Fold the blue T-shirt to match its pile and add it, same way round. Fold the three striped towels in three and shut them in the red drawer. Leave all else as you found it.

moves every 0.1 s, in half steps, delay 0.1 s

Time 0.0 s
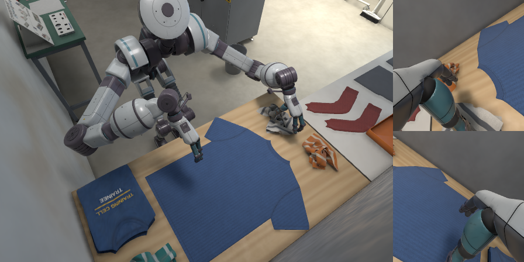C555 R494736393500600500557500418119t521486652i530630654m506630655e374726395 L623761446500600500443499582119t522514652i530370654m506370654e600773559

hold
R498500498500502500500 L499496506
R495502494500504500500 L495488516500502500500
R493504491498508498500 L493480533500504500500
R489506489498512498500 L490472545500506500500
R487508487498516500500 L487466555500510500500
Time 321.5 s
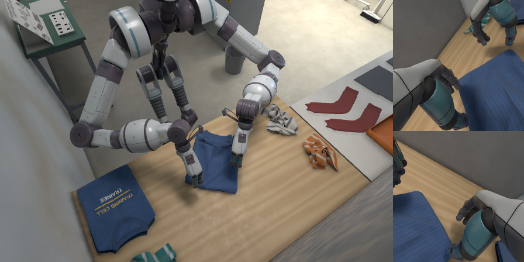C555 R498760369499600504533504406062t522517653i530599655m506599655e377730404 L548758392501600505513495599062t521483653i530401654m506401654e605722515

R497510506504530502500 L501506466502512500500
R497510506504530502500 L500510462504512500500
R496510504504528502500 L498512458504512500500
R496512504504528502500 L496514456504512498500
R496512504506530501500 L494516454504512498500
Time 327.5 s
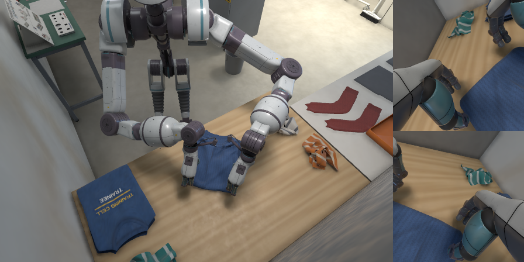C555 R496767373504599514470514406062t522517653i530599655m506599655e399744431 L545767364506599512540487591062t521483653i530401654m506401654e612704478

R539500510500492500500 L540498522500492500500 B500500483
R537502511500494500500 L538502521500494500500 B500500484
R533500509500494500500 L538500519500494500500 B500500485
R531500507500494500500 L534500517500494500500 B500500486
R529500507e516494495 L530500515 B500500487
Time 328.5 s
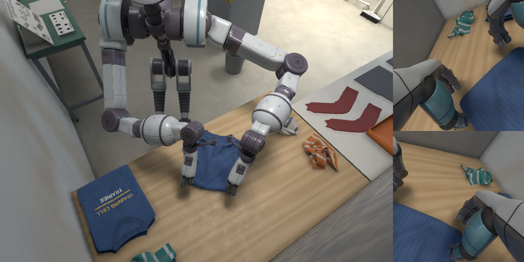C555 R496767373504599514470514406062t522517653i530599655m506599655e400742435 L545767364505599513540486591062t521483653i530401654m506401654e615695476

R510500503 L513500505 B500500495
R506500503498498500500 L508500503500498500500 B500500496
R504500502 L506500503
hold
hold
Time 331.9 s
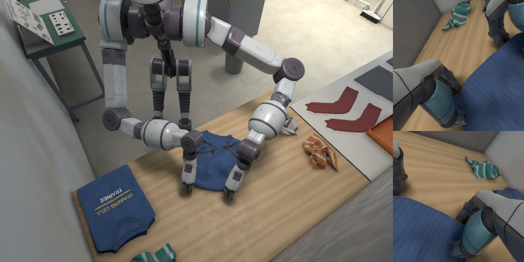C555 R495783372504599513470514406045t522523654i530589655m506589655e399747440 L544784363505599513539486591046t522476653i530409654m506410654e612700474

Rt500505500i500494500m500495500 Lt500496500i500504500m500505500
Rt500506500i500494500m500495500 Lt500495500i500504500m500505500
Rt500506500i500494500m500495500 Lt500495500i500504500m500505500
Rt500507500i500494500m500494500 Lt500495500i500504500m500505500
Rt500507500i500494500m500494500 Lt499494500i500504500m500505500
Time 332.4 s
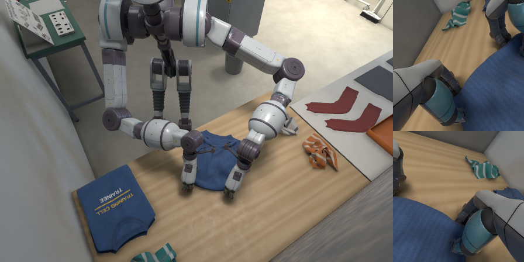C555 R495783372504599513470514406033t522528654i530581655m506582655e399747440 L544784364505599513539486591036t522472654i530415654m506417654e612700474

Rt500507500i500494500m500494500 Lt499494500i500505500m500505500
Rt500508499i500493499m500494499 Lt500493499i500505500m500505500
Rt500509499i500493500m500494500 Lt500493499i500505500m500505500
Rt500509499i500494500m500494500 Lt500493500i500505500m500506500
Rt500505499i500494500m500495500 Lt500494500i500506500m500506500
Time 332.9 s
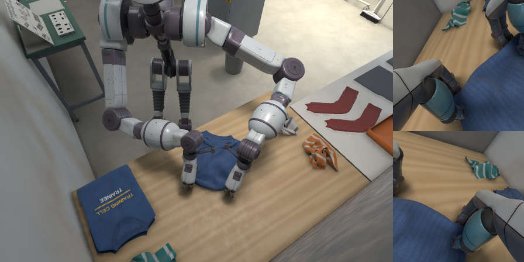C555 R495783372504599513470514406015t522536654i530571655m506573655e399747440 L544783364505599513539486591023t522466654i530421655m506424655e612700474

Rt500502499i500493499m500493499 Lt500494500i500506500m500506500
Ri500492499m500493499 Lt500497499i500506500m500507499
Rm500493499 Li500507500m500507499
Rm500493499 Li500508499m500508499
Rt501516497i500492497m500496498 Li500508499m500507499
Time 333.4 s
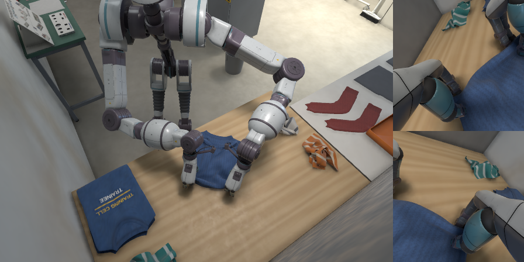C555 R495783372504599513470514406010t521535654i530564655m506566655e399747440 L544783363505599513539486591015t522465654i530428656m506432656e612700474

Rt502527493i499485494m501493496 Li500508499m500507499
Rt503535488i498480491m501491494 Lt500489498i500506498m500504498
Rt503534488m501490494 Lt501478495i499512495m501508496
Lt502467490i499518492m501511494
Lt503465488i499519491m501512493
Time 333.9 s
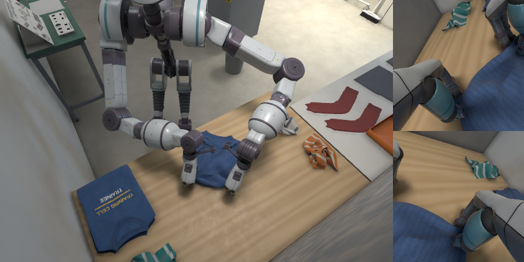C555 R495783372504599513470514406005t522538654i533562655m506564655e399747440 L544783363505599513539487591010t522465654i530434655m505436656e612700474

Li500519492
Rm500489495 Lm502512494
hold
R500504500i495480491 L500506500t502466488
Rt502533488
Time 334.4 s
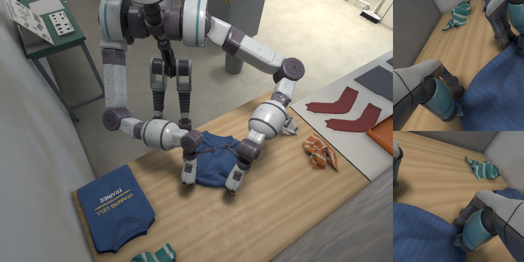C555 R495783372504599513470514406005t522538654i534562655m505564655e399747440 L544783364505599513539486591007t523464654i536437655m504437656e613700474

Lt502465488
R500504498t503534488
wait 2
Rm502489495
L500506498
hold
R500506500 L500506500
hold
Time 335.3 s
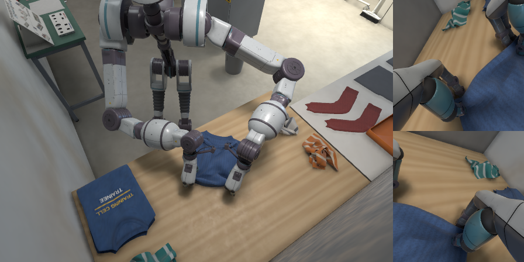C555 R495783372505599513470514406004t521538654i529563655m506563655e399747440 L544783363505599513539486591007t523464654i536437654m504437656e612700473

L500508500
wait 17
R498500498 L500502500
R498492498 L500494500
R500482500 L500484500
R500472500 L500474500
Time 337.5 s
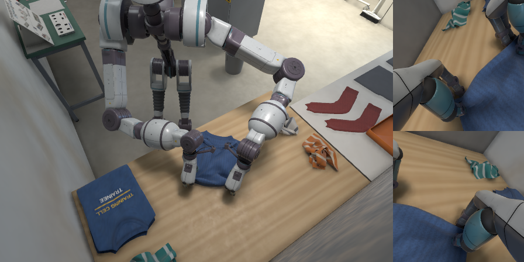C555 R495782372504599513470514406004t521538654i529563655m506563655e399747440 L544782364505599513539486591007t522464654i536437654m504437656e613700474

R500466500498500500500 L500466500498500500500i492517493
R500464502 L500462500496500500500
R502462504496500502500 L502460504494500503500i495519492
R503460506492500503500e499484486 L503462508494500505500t504466488i502521491
R501462510492500503500 L503464510494500503500
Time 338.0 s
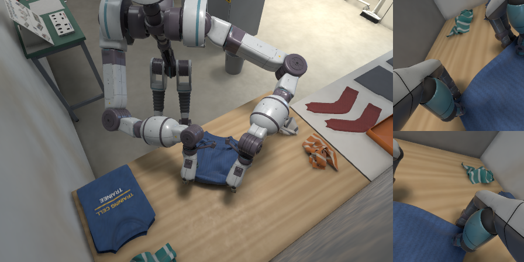C555 R495773372504599510470511405004t521539654i529563655m506563655e399745438 L544773364504599509539490591006t520462654i525436655m504437656e615696476

R501464514492498503500 L501464512494500503500
R503466516494498505500 L503464514492500503500
R503466516494500505500 L504466518492500505500
R503468516494500503500 L506470518494500505500
R503472516494500503500 L504474518496500502500
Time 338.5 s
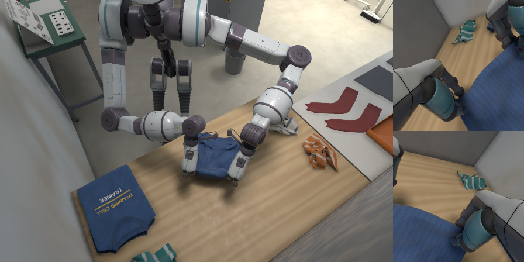C555 R496763375501600503470503405004t521539654i529563655m506563655e399742436 L544764367501600503539497592006t522463654i535437655m504436656e618689482

R501480514496500502500 L501478512496500502500
R503486510 L501484508496500502500
R500494504498500500500
L500500502
hold
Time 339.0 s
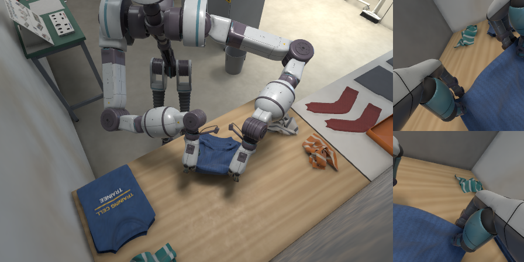C555 R496759378500600500470500404004t521539654i529563655m506563655e399741435 L545759370500600500539500592006t522463654i535437655m504436656e621684486

hold
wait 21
R500494502498498502500 L500492502498500500500
R498486504494498503500 L498486504494500503500
R498478504490498503500e491486489 L499478506490498505500
R499472506486498503500 L501472506486498505500
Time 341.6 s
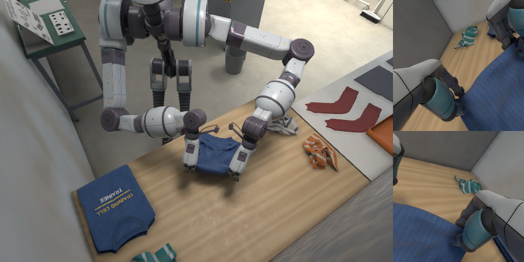C555 R496758378499600498471498404004t521539654i529563655m506563655e399741435 L544758370499600498539502592006t522463654i535437655m504436656e621683487

R496464504484498503500 L499464506484498505500
R496462504484498503500 L499462508482498506500
R496460504482498506500 L497460508483496508500
R496458504482498506500 L497458508483496508500
R496456502482496506500e490472481 L497456508483498508500
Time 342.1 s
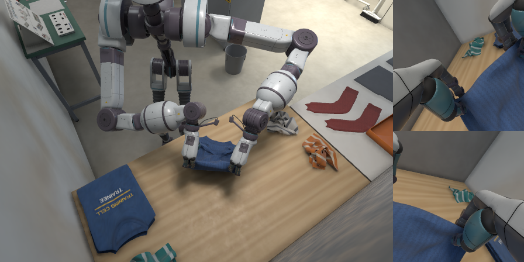C555 R495749379496599484473483405004t521539654i529563655m506563655e397737432 L544749371494599484536517592006t522463654i535437655m504436656e624674494

R496458502482496506500e490470481 L497456508483498508500
R494454501482498506500e492472481 L497456508483498508500
R494456501482498506500m501489494e492474483 L495456509483498508500
R494452499482496506500 L495452509482496506500
R494450497484494503500 L493450509484494505500
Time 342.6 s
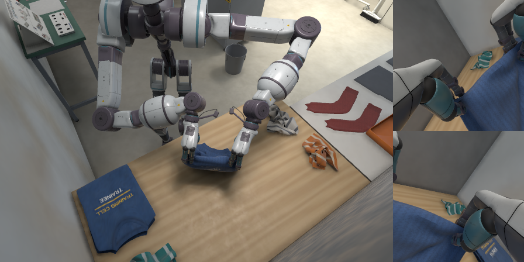C555 R494737378492594468477467409004t521539654i529563655m506563656e395730427 L543737372489594469532533589006t522462654i535437655m504436656e625664500

R489450495484492503500 L491450507484494505500
R487446493484492503500e476466482 L488446505484492505500
R487446491484492503500e474464482 L486444505484492505500
R485446489486492503500e472466484 L486448503484492505500
R483448488486492503500e471468487 L486450501484492503500
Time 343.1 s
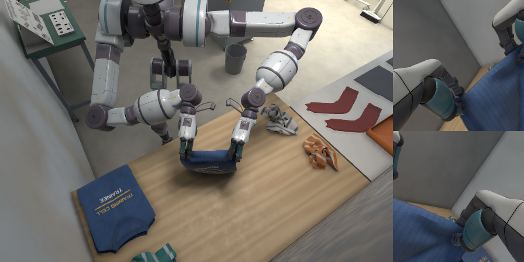C555 R491723376492588453484453413004t521539654i529563655m506563656e390721423 L540722374487588455525547585006t521462654i535437655m504436656e626657506

R483448486484492501500e469468489 L484448501486492503500
R480450484486492501500e465470491 L482450500488490503500
R480452482488490501500e461470494 L480452498488490503500
R478450478490490501500e459472496 L480452496490490501500
R478452476492490501500e460474498 L477452494492490501500
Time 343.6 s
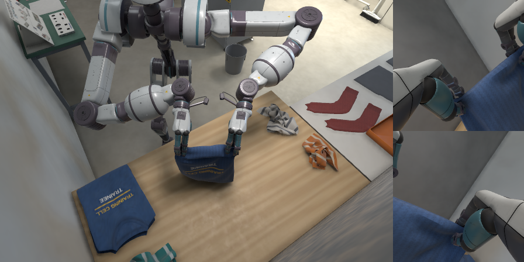C555 R487709372494581442492442419004t521539654i529563655m506563656e381713420 L536709373488582443516558580005t521462654i535437655m504436656e626657506

R478452476492490499500e458474498 L475454492492490501500
R475456472492488499500 L473456490492490501500
R473460468492488501500 L471458487492490501500
R471462467492488501500 L466464485492490501500
R466472463494488501500 L464472483492488501500
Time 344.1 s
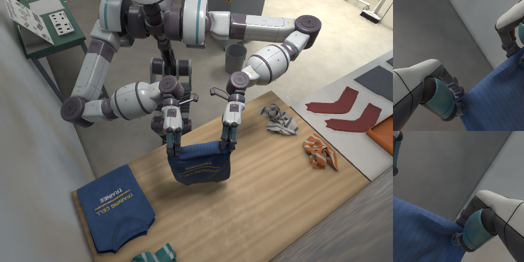C555 R481697364500577436500436423004t521539654i529563655m506563656e370707420 L529697371493578437508563577005t520462654i535437655m504436656e625664499

R464482459494488499500e441484515 L462480481494488501500
R462488457496488500500e441484515 L458488478496488500500
R460490456498490502500e445484517 L456490476498490502500e470560418
R460494456500490502500e450486519 L455494474500490502500e466554419
R460492456502490500500e451486519 L457492474500490502500
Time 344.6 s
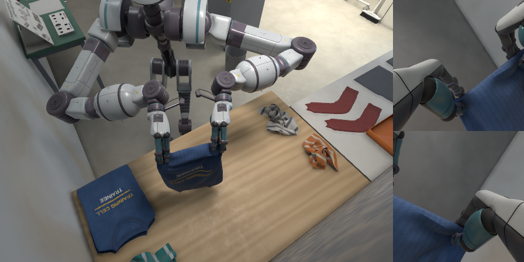C555 R472692354505575434508434426004t522539654i529563655m506563656e356702423 L519692366498575434500566575005t520462654i535437655m504435657e620680481

R460496457502490502500e453488518 L455496474500490502500
R460496456500492502500e457488518 L453496474500492500500
R458496456500492502500e459486518 L453496472500492500500
R460498457500492500500e459488518 L455498472500492502500
R458500456500492500500 L453498472500492502500
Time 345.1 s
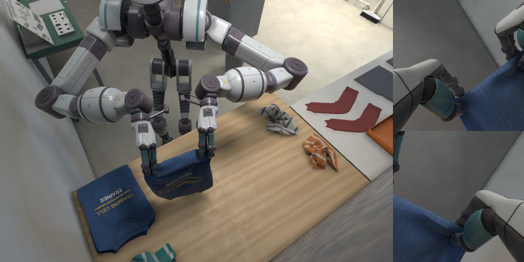C555 R461690342509576435516435426004t522539654i529563655m506563656e345698427 L508690358502576435493565575005t520462654i535437655m504435657e609693461

R460498457500492502500 L453496470500492502500
R462498459500492502500 L457498472500492500500
R467498465500494502500 L464498475500494500500
R474500474500494500500 L470500483500496502500
R482498482500496500500 L479498488500496502500
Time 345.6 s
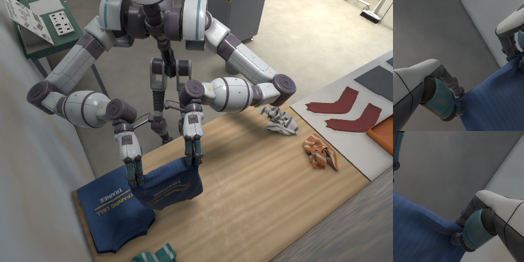C555 R451690331511576436522436427004t522539654i529563655m506563656e337695431 L497690351505576436487564575005t519462654i535437655m504435657e595701444

R489500491 L489498495e487498485
R498498498
hold
hold
hold
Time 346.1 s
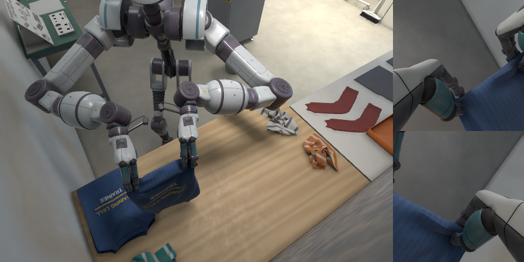C555 R449690329512576437523436427004t522539654i529563655m506563656e335695432 L494690349506577436485564575005t519462654i535437655m504435657e591702441

hold
L500500500
R500500500
hold
hold
